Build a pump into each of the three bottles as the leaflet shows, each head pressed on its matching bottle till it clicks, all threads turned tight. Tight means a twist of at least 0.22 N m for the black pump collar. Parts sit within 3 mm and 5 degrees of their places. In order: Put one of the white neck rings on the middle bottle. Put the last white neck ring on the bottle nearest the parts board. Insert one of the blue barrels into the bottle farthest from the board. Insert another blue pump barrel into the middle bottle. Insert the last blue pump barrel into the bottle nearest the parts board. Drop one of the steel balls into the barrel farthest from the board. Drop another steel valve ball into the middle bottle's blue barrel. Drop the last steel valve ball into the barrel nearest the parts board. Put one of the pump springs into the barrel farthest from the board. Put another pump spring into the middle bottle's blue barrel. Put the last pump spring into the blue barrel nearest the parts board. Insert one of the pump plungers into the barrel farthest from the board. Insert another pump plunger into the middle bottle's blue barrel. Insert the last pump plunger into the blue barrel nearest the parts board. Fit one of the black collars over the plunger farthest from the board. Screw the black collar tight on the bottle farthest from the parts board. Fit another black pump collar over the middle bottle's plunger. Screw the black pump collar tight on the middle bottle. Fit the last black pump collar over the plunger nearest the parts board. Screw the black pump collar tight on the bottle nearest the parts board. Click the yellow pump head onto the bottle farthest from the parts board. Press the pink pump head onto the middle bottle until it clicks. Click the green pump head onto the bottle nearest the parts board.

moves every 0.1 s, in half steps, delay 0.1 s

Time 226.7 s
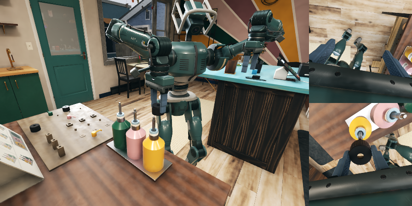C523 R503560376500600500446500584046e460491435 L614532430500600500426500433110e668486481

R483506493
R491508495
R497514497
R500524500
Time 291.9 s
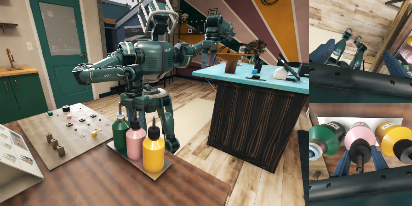C523 R484583392500600499585500448045e418540430 L573532455500600500439500421110e618486515

R501500504502610501500
R501500504502610501500
R501500502502608501500
R501500502502580501500
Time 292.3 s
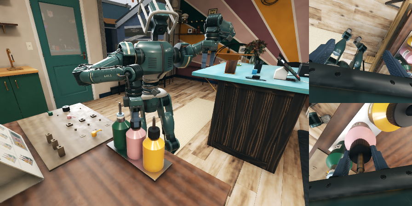C523 R483583392500600499519499402045e418541430 L573532455500600500439500421110e618486515

R501500502502538499500
hold
hold
R501500502502500499512
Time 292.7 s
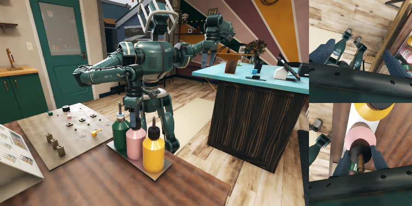C523 R483584392500600499483499402045e418542430 L573532455500600500439500421110e618486515

hold
hold
R498500499
R498500499500488500500
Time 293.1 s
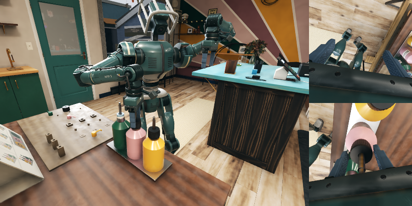C523 R484583393500600500483500402057e418542430 L573532456500600500439500421110e618486515

R498500499500450500500
R501500498500414500500e499488498
R501500498500398500500
R500498500500394500500
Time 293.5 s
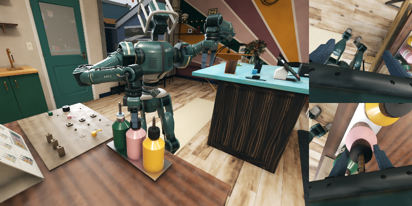C523 R483584393500600500517500401057e418541430 L573532456500600500439500421110e618486515

R502500501501392498500
R502500501499392498500
R500500500498392499500
R498500499498394499500e498492499
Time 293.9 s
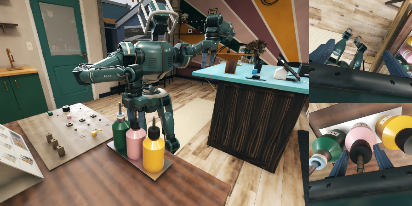C523 R484584393500600500583500444057e418540430 L573532456500600500439500421110e618486515

R500500500500394500500
R500500500500392500500
R500500500500392500500
R500500500501392498500e498492499
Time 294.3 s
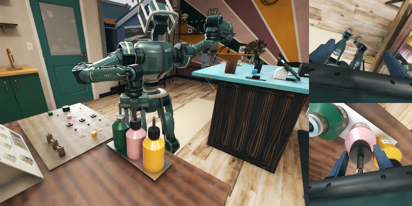C523 R484584393500600500598500520057e417539429 L573532456500600500439500421110e618486515

R500500500501394498500
R500500500498404499500
R500500500498442499500
R500500500500480500500
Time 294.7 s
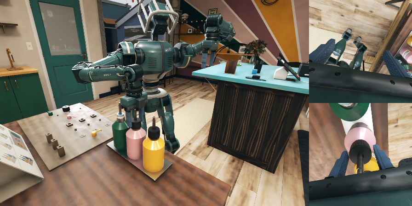C523 R484584393500600500557500582057e417538429 L573532456500600500439500421110e618486515

hold
hold
R500500500500500500495
hold
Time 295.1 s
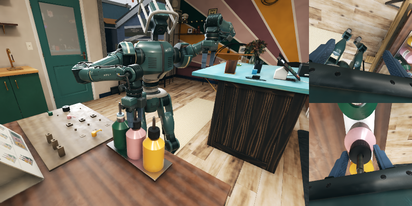C523 R484584393500600500549500587057e417538429 L573532456500600500439500421110e618486515

R500500500500500500495
hold
R500500500500500500495
hold
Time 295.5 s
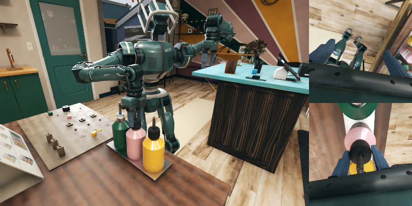C523 R484584393500600500549500587048e417538429 L573532456500600500439500421110e618486515

hold
hold
R500500500500510500495
R500500500500548500500
R500500500500586500500
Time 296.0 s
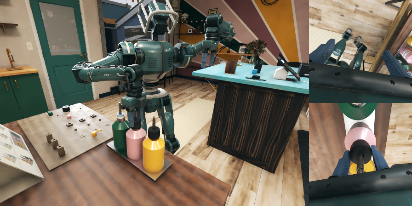C523 R484584393500600500551500586047e417538429 L573532456500600500439500421110e618486515

R500500500502602501500e500500500
R500500500502604501500
R500500500502606501500
R500500500500606500500
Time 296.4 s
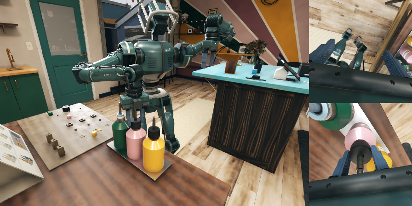C523 R484584393500600500594500533046e417538429 L573532456500600500439500421110e618486515

R500500500499604502500
R500500500501604502500e500500500
R498500499502606501500
R498500499501596502500
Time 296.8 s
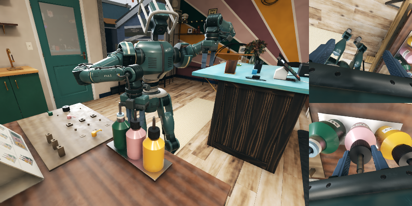C523 R484584393500600500590500457046e418539430 L573532456500600500439500421110e618486515

R498500499499558502500
hold
hold
R498500501500502500490
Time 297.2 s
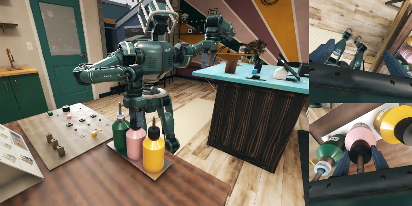C523 R484584393500600500562500422046e418540430 L573532456500600500439500421110e618486515

R498500501502516501500
R498500499502528501500
R498500501502522501500
hold
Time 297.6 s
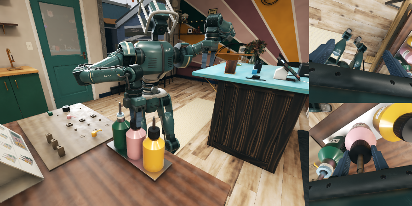C523 R484584393501600500554500416046e418540430 L573532456500600500439500421110e618486515

hold
R498500501499502502500
hold
hold
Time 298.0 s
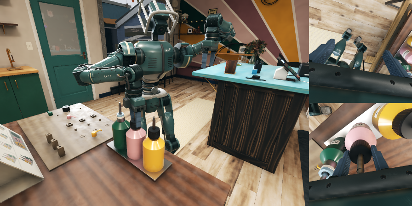C523 R484584392500600500550500414046e418541430 L573532455500600500439500421110e618486515

R498500501500504500500
R498500501500506500500
hold
hold
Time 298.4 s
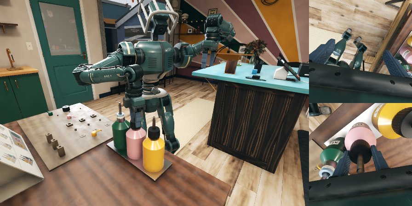C523 R484584392500600500549499413046e418541430 L573532455500600500439500421110e618486515

R499500502502502501513
hold
hold
hold
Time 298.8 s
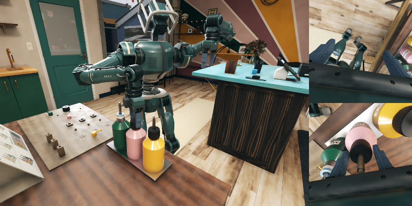C523 R483584393500600500548500412059e418541430 L573532456500600500439500421110e618486515

R500496500
R500480500
R500456500
R502420501
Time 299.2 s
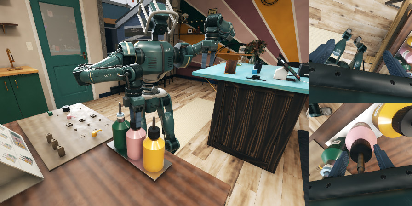C523 R483582393500600500548500412059e418540430 L573532455500600500439500421110e618486515

R498396499e505444489
R479394502500508500500e484426499
R452412509500516500500
R418448518500520500500
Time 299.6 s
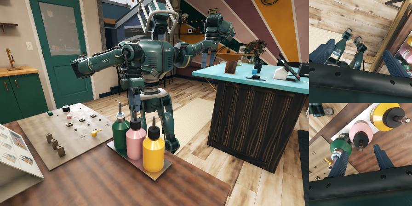C523 R482562393500600500546500411059e417529428 L573532455500600500439500421110e618486515

R391482522500522500500
R379508529502524501500
R377520535502524501500
R382528540500524500500
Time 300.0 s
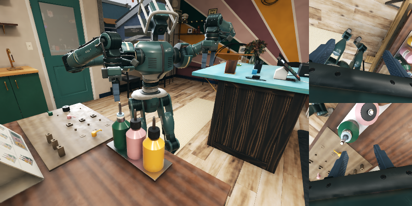C523 R460557398500600500530500405059e401527439 L573532455500600500439500421110e618486515

R385530543500524500500
R386534546499524502500
R387536550499524502500
R392538556500524500500
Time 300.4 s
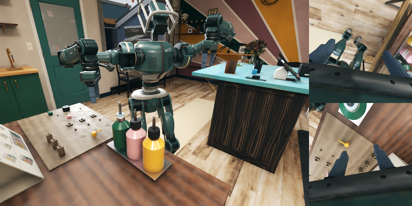C523 R435563407500600500513500401059e384524461 L573532456500600500439500421110e618486515

R393540558502524501500e467470613
R395540561501524502500e479474608
R398540564499524502500e487478609
R401540567500524500500e496476607
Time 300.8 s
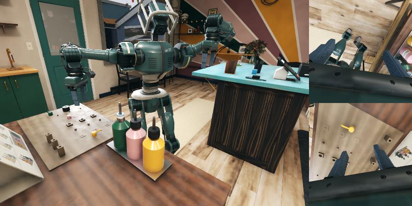C523 R412572420500600500495500400059e376517487 L573532456500600500439500421110e618487515

R402542571500524500500e504478601
R405542576499524502500e510486595
R406542579499524502500e514490587
R409542582500524500500e518496582
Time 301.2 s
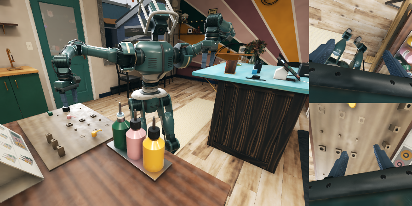C523 R391582435500600500477500403059e377513509 L573532455500600500439500421110e618486515

R413542583500524500500
R416542588501524502500
R419542591501524502500
R422542594500524500500
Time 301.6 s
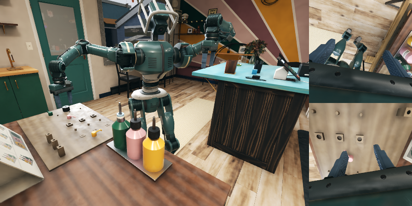C523 R373591453500600500460500408059e382512525 L573532456500600500439500421110e618486515

R426542595500524500500e521478535
R430540596499524502500e516450509
R431538599499524502500e512442493
R435538602499524502500e506456485
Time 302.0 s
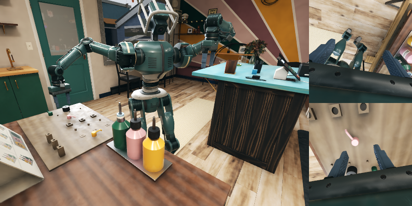C523 R357601474501600500444500417059e386507532 L573532456500600500439500421110e618486515

R439536603501522502500e503470484
R445532601501522502500e499486489
R454526593500520500500e498498493
R469516570500514500500e497502495
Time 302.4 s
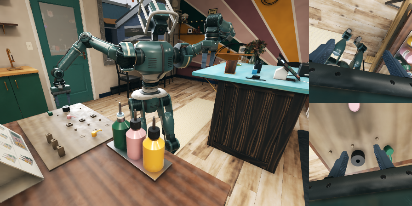C523 R344609496500600500430500428059e387501530 L573532455500600500439500421110e618486515

R480510546500508500500e497500495
R489504522499504502500e499500498
hold
hold
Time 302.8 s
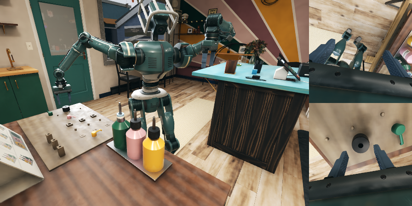C523 R339612507500600499425500434059e386501529 L573532456500600500439500421110e618486515

hold
hold
hold
R501518496
R501536496
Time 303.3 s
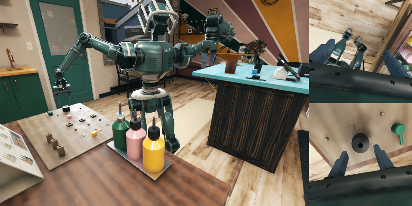C523 R339612507500600500425500434059e387501529 L573532456500600500439500421110e618487515

R501544498
R500542500
R500534500
R502524501
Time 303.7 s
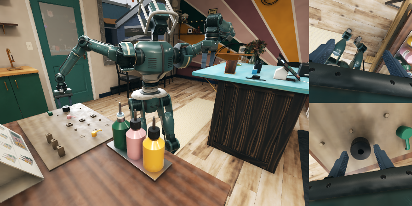C523 R339620506500600499425500434059e384507528 L573532456500600500439500421110e618487515

R500512500
R500504500502500499500
hold
hold
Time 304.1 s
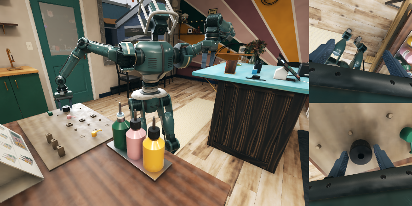C523 R339623506500600500425500434059e383510527 L573532456500600500439500421110e618487515

hold
hold
R500500500500500500460
R500500500500500500460
R500500500500500500460
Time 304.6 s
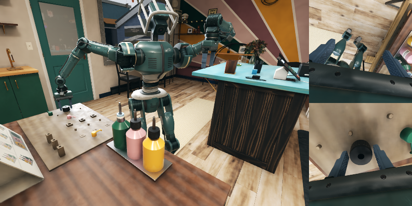C523 R339623506500600501425501434053e383510527 L573532456500600500439500421110e618487515

R500500500500500500460
R500500500500500500490
R500500500500500500490
R499492498500498500490
R496476491500492500500
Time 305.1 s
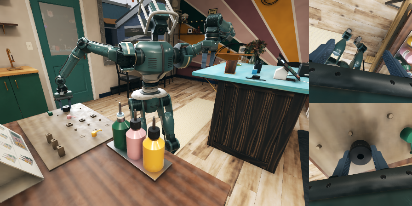C523 R339623506500600501425501434046e383510527 L573532456500600500439500421110e618487515

R493466469500476500500
R484464435500450500500
R478468410500432500500
R479470402500428500500
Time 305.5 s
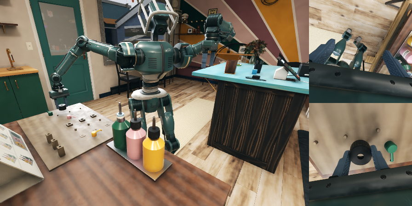C523 R337616496500600500445500416046e383507525 L573532456500600500439500421110e618487515

R484472399500428500500
R488472400502428501500
R493472398502426501500
R496474399500428500500
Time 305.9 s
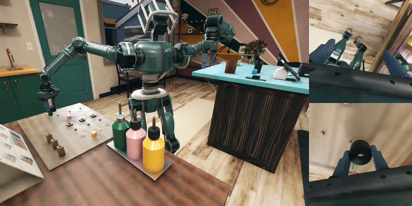C523 R333610475500600501497501400046e379509516 L573532456500600500439500421110e618487515

R499474398500428500500
R503472399500426500500
R509472398500426500500
R512472401499428502500
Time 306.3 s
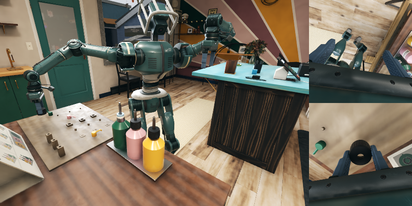C523 R333604453501600500550500413046e377513505 L573532456500600500439500421110e618487515

R517472401499428502500
R522472402502426501500
R529472402502426501500
R534470406500428500500
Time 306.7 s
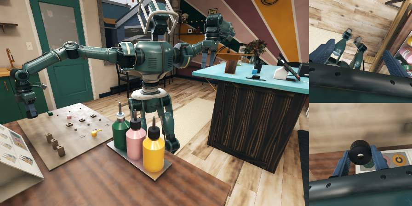C523 R337598431500600501588500452046e376516493 L573532456500600500439500421110e618487515

R541470410500428500500
R547470412500426500500
R553470413500426500500
R557470419500428500500
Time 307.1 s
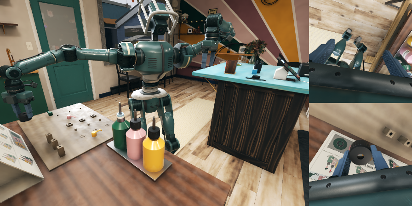C523 R346591412500600500600500505046e377519480 L573532456500600500439500421110e618487515

R562470424500426500500
R569470429500426500500
R575470435500428500500
R582470441500428500500
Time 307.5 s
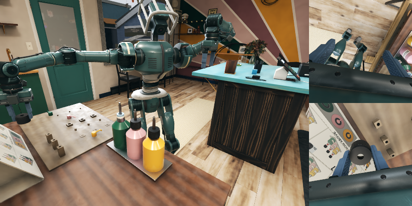C523 R360584396500600500582499557046e381522469 L573532456500600500439500421110e618487515

R586470450500428500500
R590468458500426500500
R592468464500426500500
R598470472500428500500
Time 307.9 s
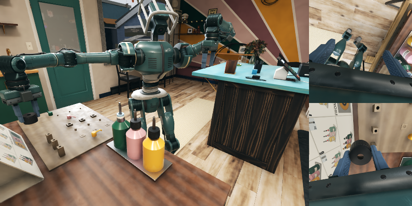C523 R379576385500600500540500592046e384525462 L573532456500600500439500421110e618487515

R599470483500428500500
R600470492501428498500
R602472501501426498500
R600472508501426498500
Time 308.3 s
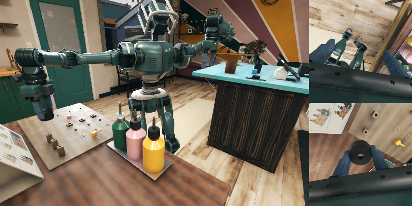C523 R400570382500600500487500599046e387526457 L573532456500600500439500421110e618487515

R599472517500428500500e506496487
R599474525500428500500e506496487
R597476533501428498500e506498487
R593478540501428498500e506500487
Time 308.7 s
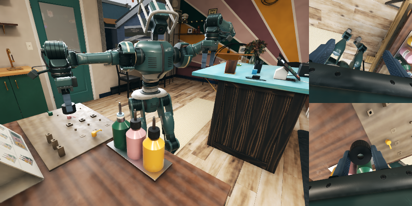C523 R422564386500600499436500577046e389525454 L573532456500600500439500421110e618486515

R591480545501428498500e508500488
R591480554502426501500e511500484
R587482559501426498500e511498484
R581486564501428498500e510498486
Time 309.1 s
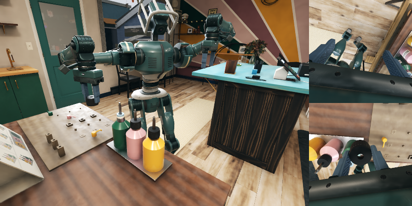C523 R441559397500600499405500532046e391525451 L573532456500600500439500421110e618486515

R576492566501430498500e513500483
R571496569502432501500e511502483
R559504561502442501500e511500483
R540510543501458498500
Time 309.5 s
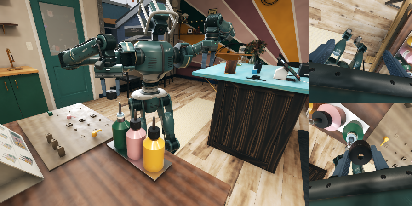C523 R457558411499600500402499481046e393525447 L573532456500600500439500421110e618486515

R522510525501476498500
R507506510501490498500
hold
hold
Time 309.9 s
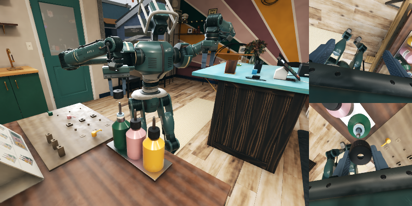C523 R461559416500600500406500465046e394525446 L573532455500600500439500421110e618486515

hold
R507504483
R512506468
R512508468
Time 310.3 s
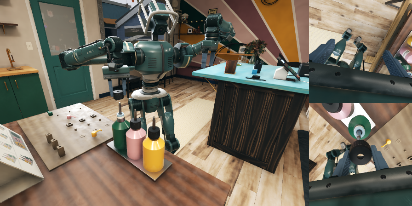C523 R462560413501600500406501465046e395526446 L573532456500600500439500421110e618486515

R509508478
R503508488
R501512496
R501524498
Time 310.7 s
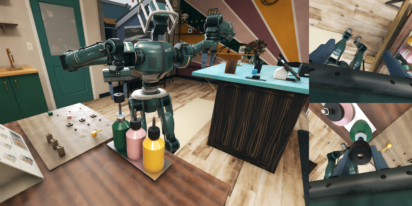C523 R463562409501600500406500465046e397526443 L573532456500600500439500421110e618486515

R500536500
R500542500
R500544500
R498546499499500502500
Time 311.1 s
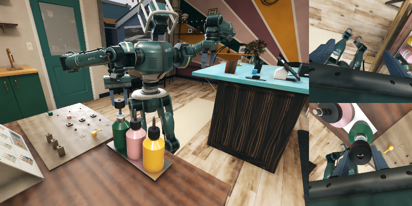C523 R463569409501600500406501465046e397528444 L573532456500600500439500421110e618486515

R498546501
R500540500
R500536500
R500528500
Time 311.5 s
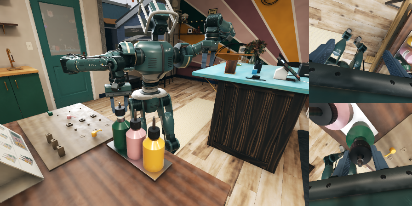C523 R463579409500600500406500465046e396530444 L573532456500600500439500421110e618486515

R500518500
R500508500
hold
hold
